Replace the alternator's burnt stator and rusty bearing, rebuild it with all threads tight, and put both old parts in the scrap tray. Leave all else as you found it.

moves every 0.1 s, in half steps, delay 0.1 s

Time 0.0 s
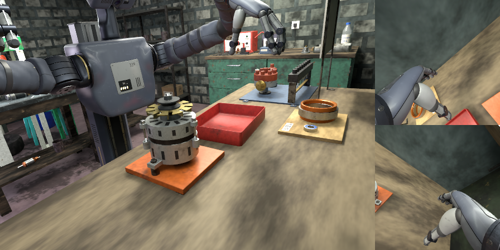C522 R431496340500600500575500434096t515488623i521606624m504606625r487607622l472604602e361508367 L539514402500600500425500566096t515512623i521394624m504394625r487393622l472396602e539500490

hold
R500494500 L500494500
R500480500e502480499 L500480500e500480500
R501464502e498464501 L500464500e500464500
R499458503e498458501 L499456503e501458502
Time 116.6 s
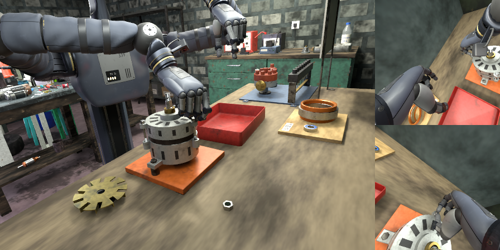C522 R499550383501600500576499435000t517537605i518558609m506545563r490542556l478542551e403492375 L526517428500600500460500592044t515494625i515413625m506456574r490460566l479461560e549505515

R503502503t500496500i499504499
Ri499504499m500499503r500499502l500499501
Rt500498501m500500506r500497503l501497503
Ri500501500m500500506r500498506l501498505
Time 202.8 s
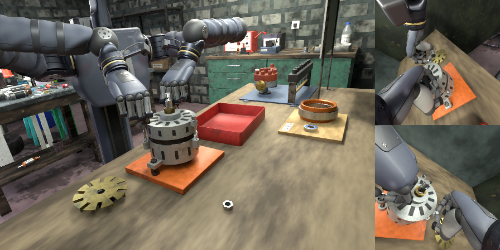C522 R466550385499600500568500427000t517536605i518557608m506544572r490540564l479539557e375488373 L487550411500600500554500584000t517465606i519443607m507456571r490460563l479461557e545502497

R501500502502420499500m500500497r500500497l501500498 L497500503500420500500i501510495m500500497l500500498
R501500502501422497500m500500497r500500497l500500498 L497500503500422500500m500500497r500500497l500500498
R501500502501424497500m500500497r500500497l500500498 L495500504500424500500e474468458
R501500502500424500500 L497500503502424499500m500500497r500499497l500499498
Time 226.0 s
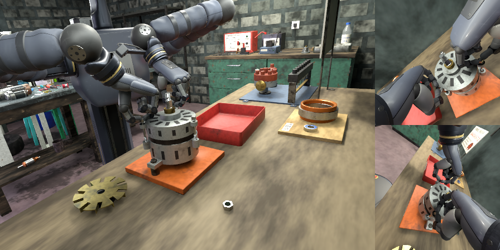C522 R468550385500600499571501570000t516537605i520557609m507544563r490541557l478541552e374505369 L486550412500600500414500551000t518464605i518443608m507456563r490459557l478459551e528485473

R497502503501390502500 L494500502500392500500e413442453
R497502503500398500500 L494500502502400499500e421454465
R496502501503436501500 L496500501500438500500t500491496i502512493r500498499
R496502499501476502500 L496500501500478500500
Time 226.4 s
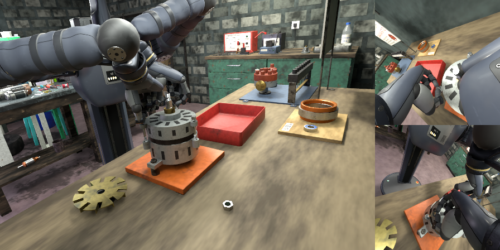C522 R468550386501600500500500600000t517537605i520557609m507545563r490543556l478542551e395507371 L486550413500600500403500475000t518464605i519443608m507455563r490458556l478458551e511476462

hold
hold
R496502499t503507497i501490493 Lt500493496i502509494
R496502499501510502500t501502499i500496498 L496500499500510500500t500498499i501503498
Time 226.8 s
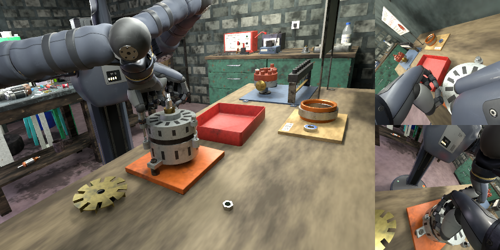C522 R468550386501600500489500599000t517537605i520557609m507545563r490543556l478542551e398508371 L486550413500600500406500465000t518464606i519443608m507455563r490457555l478458550e509476461

R497502497501546502500t500499500i500501500 L498500501500548500500t500501500i500499500e513484519
R497502497500586500500t500498500i501502500 L500500500498588501500t500503500i499498500
R495500498500606500500t500496502i500503500e399496490 L500500500498606501500t500504501i499497500
R497500497502610499500t500496500i500503500 L502500499500608500500t500503500
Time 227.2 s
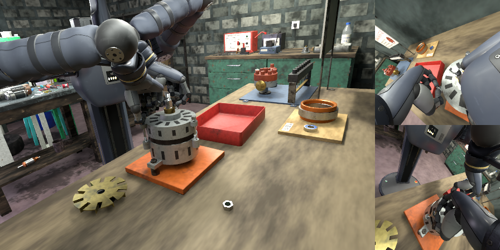C522 R468550385500600499522501598001t517536605i519558609m507545563r490543556l478542551e389508370 L486550413500600500400500498002t518465605i519442608m507455563r490457555l478458550e513474465

R499500498502608499500t500499500e408478504 L502500499500606500500t500501500i500498500e563500569
R498500501502606499500 L502500499500602500500t500499500i500498500m500500501r500501501l500500501
R498498501502596499500t500501500i500501500e441456513 L502498499500594500500m500501505r500501502l500500503
R498498501501584497500 L502498499498584501500t500500501m500502507r500502506l500501503
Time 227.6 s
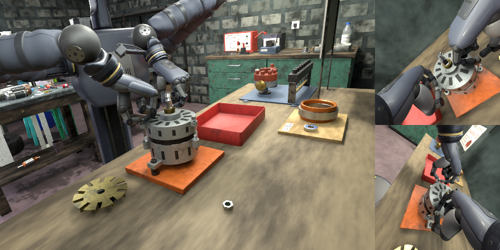C522 R467550385499600499586501552005t517533605i519561609m507545563r490543556l478542551e370504370 L486550412500600500429500570005t518467606i518439608m507455563r490457556l478458551e526474479

R498498501501578497500i500501500m500500501r500499501l500500501 L504500499498578501500m500501507r500502505l501502505e548526561
R499500503502576499500i499500500m500499505r500498504l500498504 L504502499501576502500t499501500m499500506r500503504l500501503e535520555
R498500501500578500500t500499501m500498507r500499503l500499503e510456509 L501500497501576502500r500502503l501502503e528516547
R498500501500578500500i499500499m500499507r500499506l501498505 L501498497498576501500r500501503l501501503
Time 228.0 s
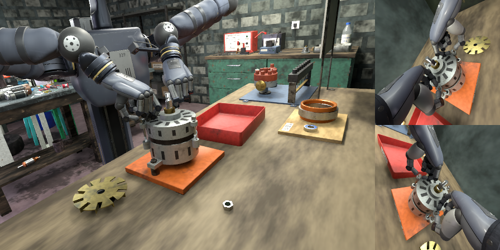C522 R467550385500600500600500494005t517534605i519562609m507544565r490542557l478541552e364495373 L486550412500600500483500599005t518467607i518438608m507457572r490460562l478460556e536479492

R500498500500574500500m500500506r500499505l501500503e534464505 L502500499500572500500m500500501
R500500500500572500500r500500503l500500503 L501500497500570500500l500500502
R500500500500572500500r500500502l500500502 L501500496500572500500r500499501e527578499
R500500500500576500500r500500502 L499502498500576500500l500500501e527610486
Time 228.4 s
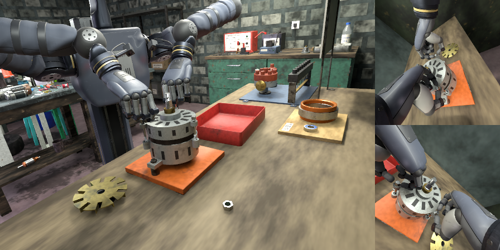C522 R466550385500600500581500442005t517533606i518562608m507543573r490541563l478540557e370487374 L486549412500600500537500593006t517468606i518438608m506457574r490461565l479461559e541485498

R501500502500580500500m500500501 L502502499500580500500r500499501e516618475
R501500504501586502500l501500501 L500500500500588500500e496602453
R501500502503598501500r500500501e599476522 L497502499500598500500
R499500503500582500500t500505500i500495500 L497500499498582501500t500495500i500506499e478538444
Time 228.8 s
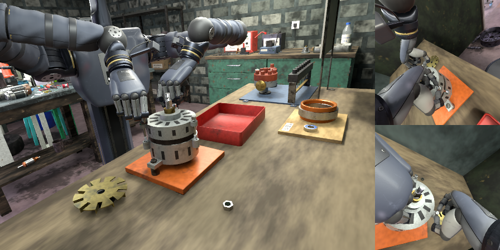C522 R466550385500600500534500406005t517532606i518562608m507543574r490541565l478540558e386482376 L486550411500600501583500556006t517468606i518438608m506457574r490460566l479461560e544508492

R499498503500540500500 L497498499498540501500
R499502503501486502500t500502500i500495500 L498502501499486498500i500505499
R499500498501434502500t501497500i500499500 L500500500501432497500t500501499i500501499
R499500498500408500500t501502498i501496498m500500499r500500499 L501500502500408500500t501497497i501505497m500500498r500500498l500500498e525458563
